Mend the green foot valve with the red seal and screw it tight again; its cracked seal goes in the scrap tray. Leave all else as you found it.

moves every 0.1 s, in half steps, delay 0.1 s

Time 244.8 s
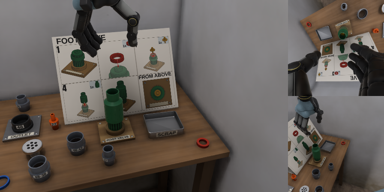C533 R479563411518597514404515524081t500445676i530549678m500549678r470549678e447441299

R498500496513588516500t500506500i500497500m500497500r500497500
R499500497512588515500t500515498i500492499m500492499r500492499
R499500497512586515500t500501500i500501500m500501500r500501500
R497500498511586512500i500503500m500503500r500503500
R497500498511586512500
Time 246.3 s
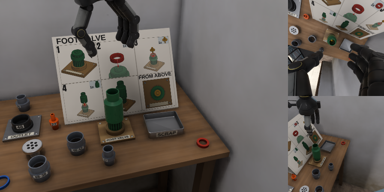C533 R477563409510599507586488549075t500450676i530548678m500548678r470548678e445442303

R498500503506586509500
R500500500504588508500
R498500499504588508500
R497500501504588508500
R500502500504588508500
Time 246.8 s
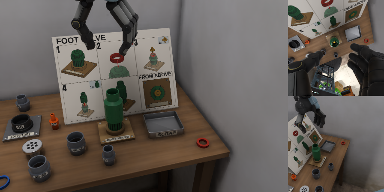C533 R476563409507600505596494472075t500450676i530548678m500548678r470548678e445442304

R500504500502588508500
R502524501502588508500
R501556503500584507500
R502584501498574506500
R502598501497560508500
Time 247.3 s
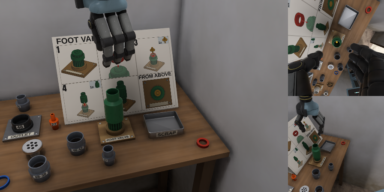C533 R476570410503600502549500413075t500450676i530548678m500548678r470548678e445443309

R500588500498544506500
R502570501499530504500
R501544498499518502500
hold
R500502500
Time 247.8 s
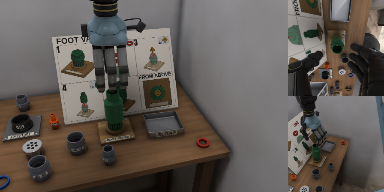C533 R477589410500600499519499402075t500450676i530548678m500548678r470548678e447448322

hold
hold
R503524499500522500500t500501500i500499500m500499500
R504550498501540498500t500505499i500498500m500498500r500498500
R503578499500532500500t500501500i500499500m500499500r500499500
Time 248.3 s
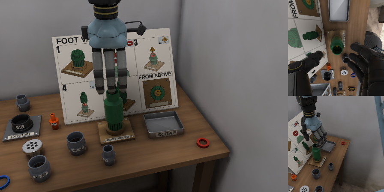C533 R477592409500600500509500400075t500450676i530548678m500548678r470548678e447449323

R500586500500514500500t500503500i500498500m500498500r500498500
R501578498t500499500i500499500m500499500
R500558500
R501530498
R501510498
